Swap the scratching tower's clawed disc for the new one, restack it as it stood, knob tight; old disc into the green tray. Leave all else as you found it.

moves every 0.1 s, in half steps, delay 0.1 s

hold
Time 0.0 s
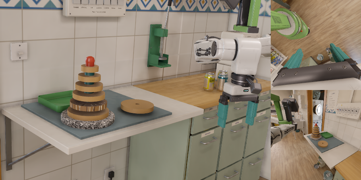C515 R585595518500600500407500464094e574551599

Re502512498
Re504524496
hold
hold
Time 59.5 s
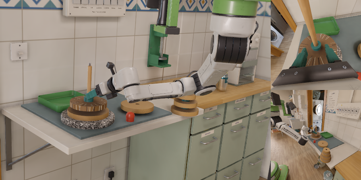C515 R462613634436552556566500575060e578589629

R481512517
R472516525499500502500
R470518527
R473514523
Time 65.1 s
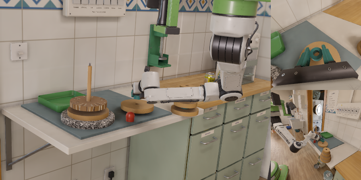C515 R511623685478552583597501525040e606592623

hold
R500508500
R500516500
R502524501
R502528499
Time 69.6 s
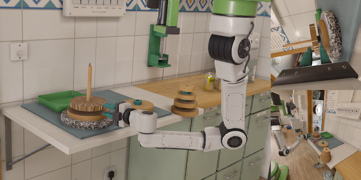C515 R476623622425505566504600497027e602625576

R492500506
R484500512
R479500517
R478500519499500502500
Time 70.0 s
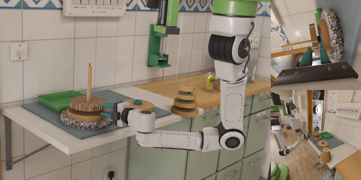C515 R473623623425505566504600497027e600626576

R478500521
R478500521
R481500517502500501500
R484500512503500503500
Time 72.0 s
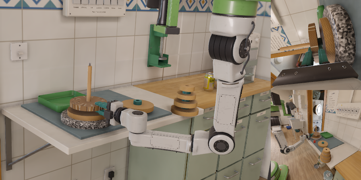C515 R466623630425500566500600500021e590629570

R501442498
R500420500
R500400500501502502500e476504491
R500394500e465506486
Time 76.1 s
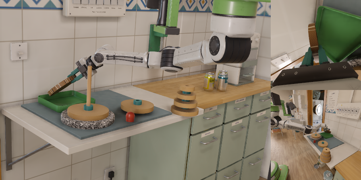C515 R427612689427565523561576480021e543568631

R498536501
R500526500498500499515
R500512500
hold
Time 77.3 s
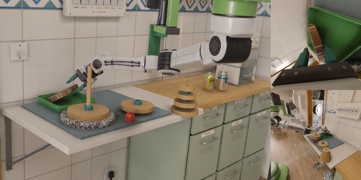C515 R429622689430568522565573479050e541570629

R519540493496498484500
R514536496496500484500
R509534496496500486500
R507532498496500486500
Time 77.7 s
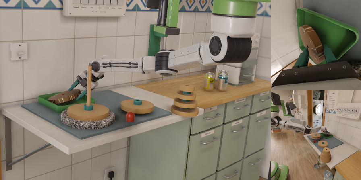C515 R432630688438576519573565477050e538570627

R507530498496500486500
R505524497497500489500
R502514499
hold
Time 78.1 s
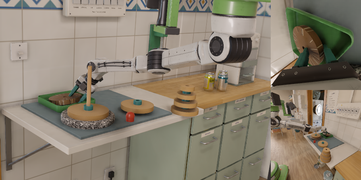C515 R433637688445582516578558475050e528568622

hold
hold
hold
hold
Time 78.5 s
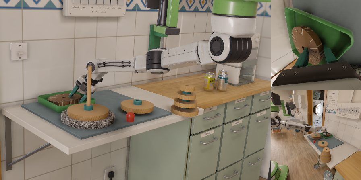C515 R433637688445582517578558475050e528568622

hold
hold
hold
hold
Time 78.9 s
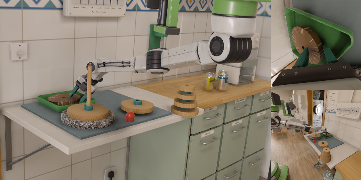C515 R433637688445582517578558475050e528568622

hold
hold
R502500501
R509498498
R516494496e544506527
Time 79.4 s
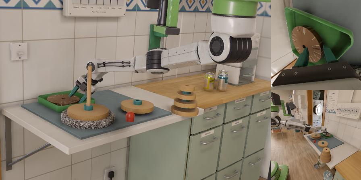C515 R433637688445582517578558475050e530569623

R521478493e556498539
R521458491e561492540
R527438491e570492540
R536424489500500500490e573486542
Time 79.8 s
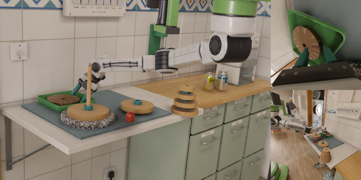C515 R438631686445582517578558475050e543568631

R547420486501504502500
R561428482503506505500
R577444476506512508500
R591454472509516511500
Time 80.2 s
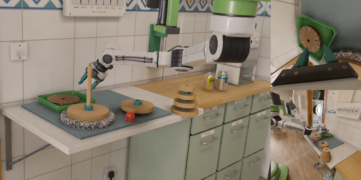C515 R447617684444580520576559474050e558567637

R597460467513518514500
R599464468512520516500
R601474466512522516500e611560469
R603482467514524516500
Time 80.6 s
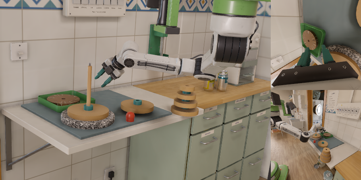C515 R467608677440573534566568470040e584577636

R603492467515524519500
R603502467515526519500
R603512467517528519500
R603520467517528519500
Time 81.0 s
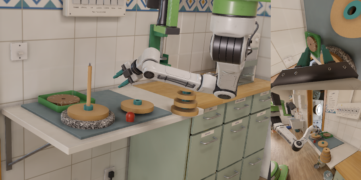C515 R491606669439558554549581468040e608599617

R600524468517528519500
R598524469517528519500e559568365
R589532473517528519500e553548372
R579546479517528519500e541538377
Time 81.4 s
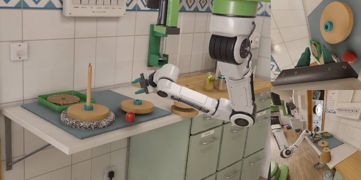C515 R510609662444543571532590470040e618611595

R555562489517528519500e510540382
R532572497516524517500e483540398
R510564501511518512500
R501546502507510506500
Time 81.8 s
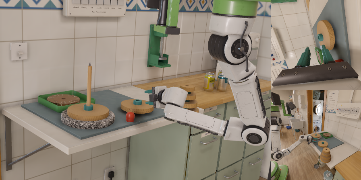C515 R523622660456525586512597478040e620621568

R499526502
R499510502500502500500
hold
hold
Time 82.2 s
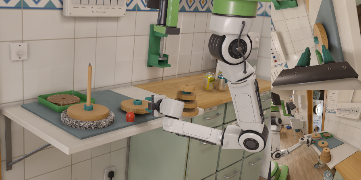C515 R523626660458522588509597480040e618622566

hold
hold
hold
R502500501
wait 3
R499512502
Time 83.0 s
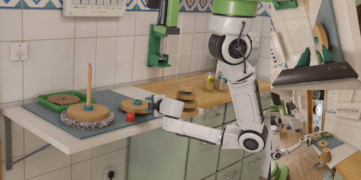C515 R523626660458523588509597479040e618622566

R497526503502500501500
R495536505
R492540506502498501500e483508485
R491532510502498501500
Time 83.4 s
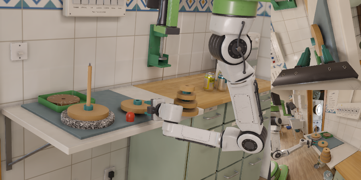C515 R522632661458522588509598480040e617623565

R492520514
R491510518
R490504520
R490502522
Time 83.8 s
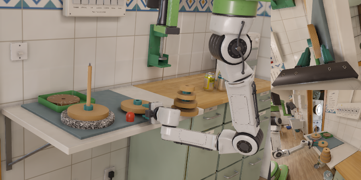C515 R520636665458521588509598481039e612625564

R490502522
R490502520
R493500517
R494496513505500504500
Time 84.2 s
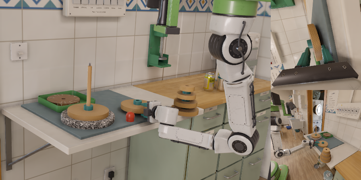C515 R518636669458521588509598481039e608626565

R499492504511500505500
R502488501513502506500
R501490498511500505500e489506480
R499494498
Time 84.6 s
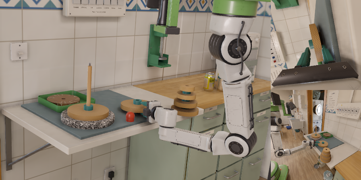C515 R518634669458514590506599488040e606627563

hold
hold
R500500500500500500460
hold
hold
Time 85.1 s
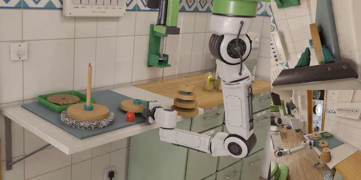C515 R518634669457512590505599489037e605627562

hold
hold
hold
hold
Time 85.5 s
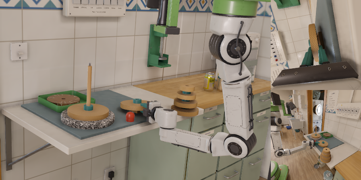C515 R518634669457512590505599489021e605627562

hold
R500486500506500502500
R500472500510500503500
R501460498512500503500
R499450498512500501500e497502497
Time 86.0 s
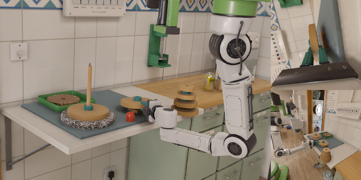C515 R518631669457508590504600494021e605627562

R493438494
R486426490504500501500
R482416484502498501500
R476410481502496501500e491500518
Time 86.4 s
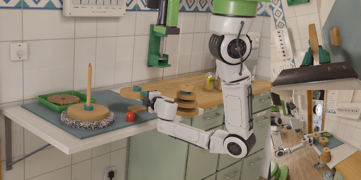C515 R516617668457503590504600498021e605627562

R468410474500490500500e486500521
R459414468500486500500
R455418462502482501500
R451422459502478501500
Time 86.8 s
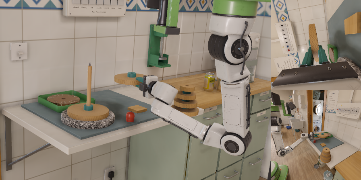C515 R508597661448504585504600498021e602627569

R449422459502476501500
R447424458500476500500
R444428455500476500500
R441434450501478502500
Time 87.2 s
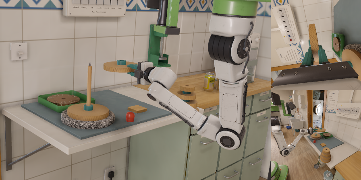C515 R496581652434504575505600499021e599625580

R437446445501482502500
R431458443500486500500
R426472440500490500500
R426486440502494501500
